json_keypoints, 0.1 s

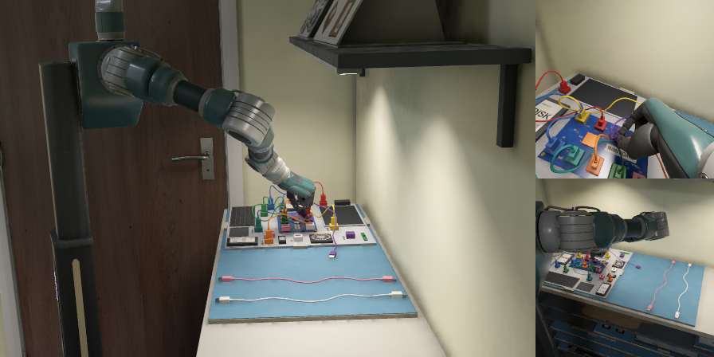R 542 -113 74, 17 34 -93, 92 -38 3, 0, tips 15 38 123, 17 54 124, 7 45 63, -10 43 57, -22 42 51. Camera -222 -1780 593, 36 91 -23, 93 -37 -3
{"arm": {"points": [521.3, -153.3, 185.2, 532.6, -109.2, 73.8, 551.1, -116.8, 74.4], "thumb": [14.8, 38.3, 123.2], "index": [16.5, 54.0, 123.8], "middle": [6.6, 44.9, 63.2], "ring": [-10.0, 42.6, 56.9], "little": [-21.7, 41.7, 51.2]}}

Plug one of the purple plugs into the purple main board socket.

{"arm": {"points": [516.4, -153.9, 186.8, 527.6, -109.8, 75.3, 546.0, -117.4, 76.0], "thumb": [15.8, 41.3, 122.2], "index": [16.5, 52.0, 122.8], "middle": [6.6, 45.0, 63.8], "ring": [-10.4, 43.1, 56.5], "little": [-22.0, 41.7, 51.7]}}
